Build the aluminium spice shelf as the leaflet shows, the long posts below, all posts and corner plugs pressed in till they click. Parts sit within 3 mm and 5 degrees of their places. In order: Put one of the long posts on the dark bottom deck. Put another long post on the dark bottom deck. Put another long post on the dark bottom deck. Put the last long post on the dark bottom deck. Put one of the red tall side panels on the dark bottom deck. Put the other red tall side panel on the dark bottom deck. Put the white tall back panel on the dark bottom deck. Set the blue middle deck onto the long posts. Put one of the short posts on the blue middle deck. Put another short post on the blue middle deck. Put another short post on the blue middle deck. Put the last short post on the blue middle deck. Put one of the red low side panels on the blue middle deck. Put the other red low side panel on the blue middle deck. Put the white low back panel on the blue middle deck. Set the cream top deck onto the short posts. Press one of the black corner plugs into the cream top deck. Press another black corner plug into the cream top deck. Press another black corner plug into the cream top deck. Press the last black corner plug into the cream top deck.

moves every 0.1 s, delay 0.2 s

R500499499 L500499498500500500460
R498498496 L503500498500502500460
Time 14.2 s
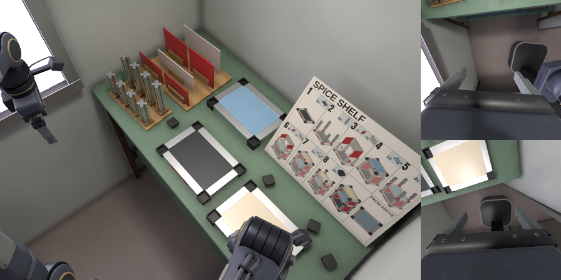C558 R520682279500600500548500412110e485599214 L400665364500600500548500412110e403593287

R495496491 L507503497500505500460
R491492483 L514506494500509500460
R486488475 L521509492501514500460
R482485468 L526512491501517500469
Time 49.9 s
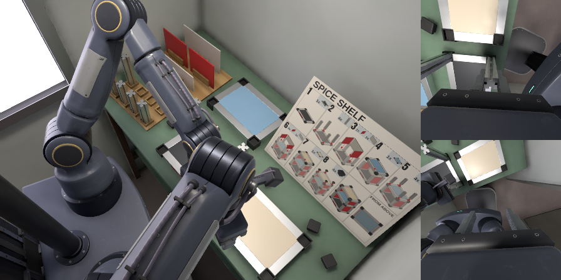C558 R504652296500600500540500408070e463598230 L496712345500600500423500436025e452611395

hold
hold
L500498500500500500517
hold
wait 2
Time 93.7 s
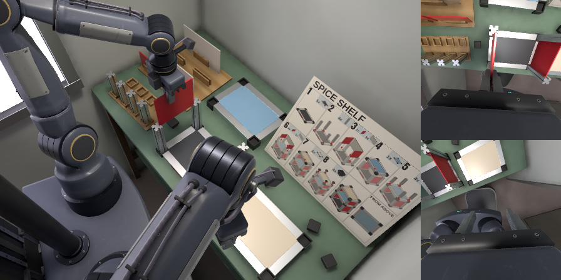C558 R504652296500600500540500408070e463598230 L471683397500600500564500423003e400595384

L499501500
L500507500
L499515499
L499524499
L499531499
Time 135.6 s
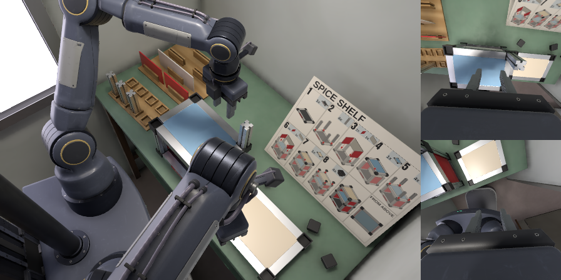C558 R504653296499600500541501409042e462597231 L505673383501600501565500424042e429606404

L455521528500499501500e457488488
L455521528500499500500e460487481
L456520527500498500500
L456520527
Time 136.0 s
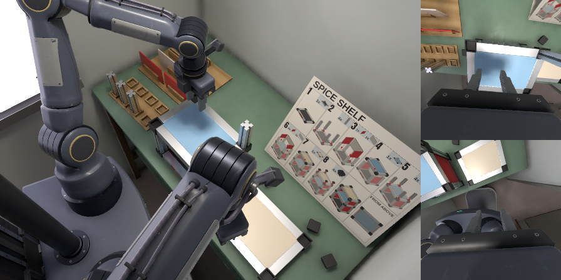C558 R504653296499600500541501409042e462598231 L486683395501600501566500425042e410601400

L455521527
L456520527500499500500
L456521527
L455521528500499501500
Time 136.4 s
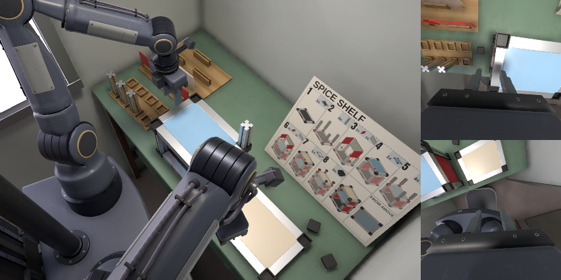C558 R504653296499600500541500409042e462597231 L468692407501600500567499426042e401596387

L455521528500499501500
L457521527
L456522527500499500500
L460520525
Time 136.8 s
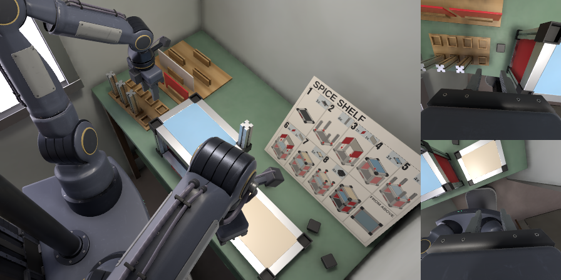C558 R504653296499600500541500409042e462597231 L449701419501600500568499427042e399594382

L465517522501499501500
L474512516
L485506509
L493502504
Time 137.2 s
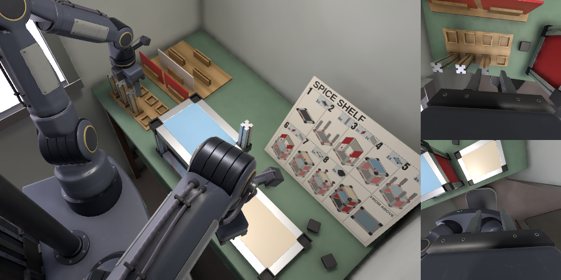C558 R504653296500600500541500409042e462597231 L435709428500600500569500428042e399595385

L497500501500500500500
hold
L500500499
hold
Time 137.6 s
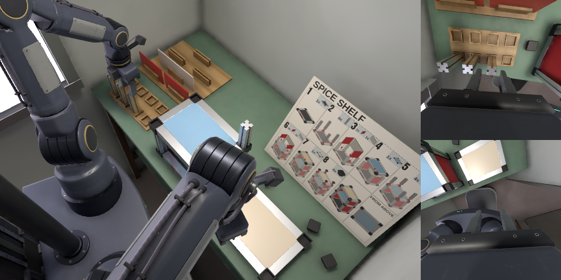C558 R504653296500600500541500409042e462597231 L433709430500600500569500428042e399595385

hold
hold
L500506499
L501513498500499500500
L501522499
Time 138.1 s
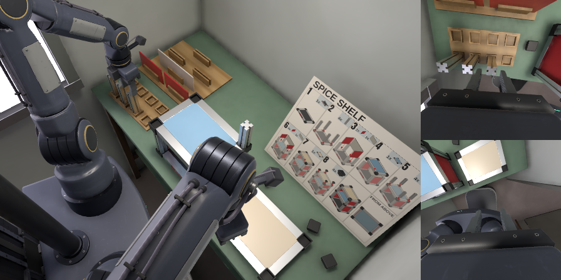C558 R504653296500600500541500409042e462597231 L433710430500600500569500428042e399596386

L500526499
L500523499
L500516499
L500507499
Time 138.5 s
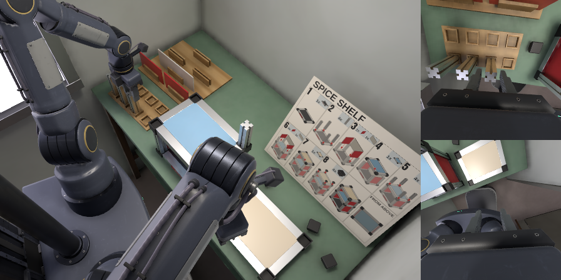C558 R504653296500600500541500409042e462597231 L433719429500600500570500428042e400600395

hold
hold
hold
L499500500500500500460
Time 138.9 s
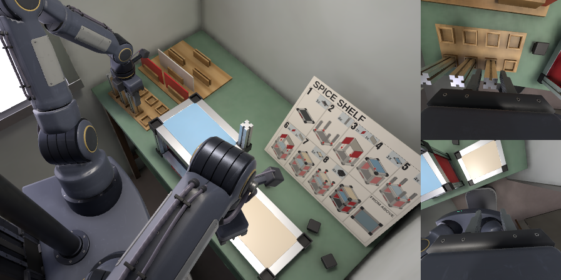C558 R504653296500600500541500409042e462597231 L434722429500600500570500428042e400601397

L499500500500500500460
L500500499500500500460
L500499499
hold
L499499500500500500471
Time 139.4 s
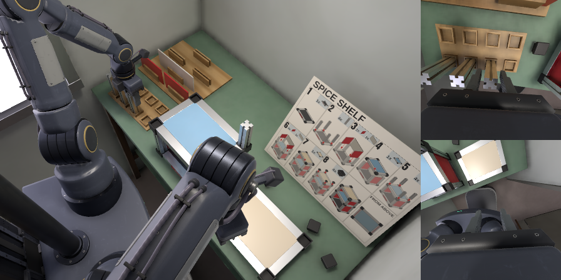C558 R504653296500600500541500409042e462597231 L434722429500600500570500428029e400601397

hold
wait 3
L500496499
L500491499
L502484499
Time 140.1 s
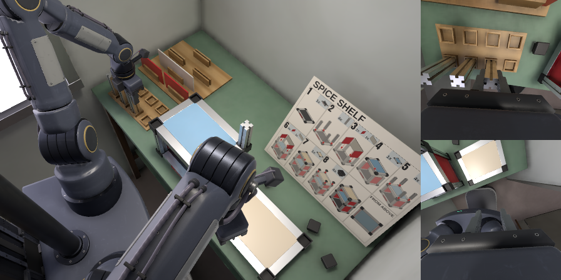C558 R504653296500600500541500409042e462597231 L433722429500600500570500428025e400601397

L506475498
L515468495
L525466491500501500500
L532465489500502500500
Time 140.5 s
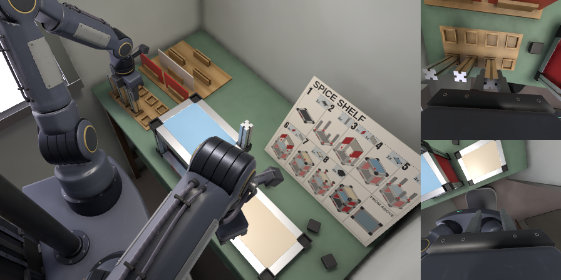C558 R504653296500600500541500409042e462597231 L437712428500600500570500428025e400597389

L536466489
L538466488500501499500
L538466488500502499500
L537467488500502500500
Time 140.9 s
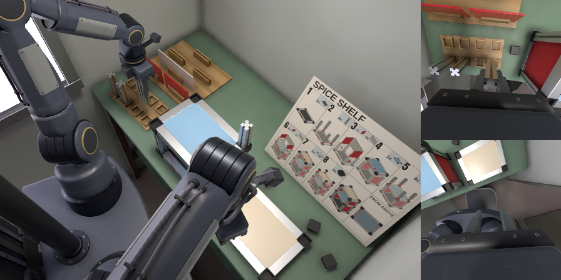C558 R504653296500600500541500409042e462597231 L452698424500600500568500427025e400595385

L538467488500502500500
L539467488
L539468488500501500500e508508522
L539474488500502500500
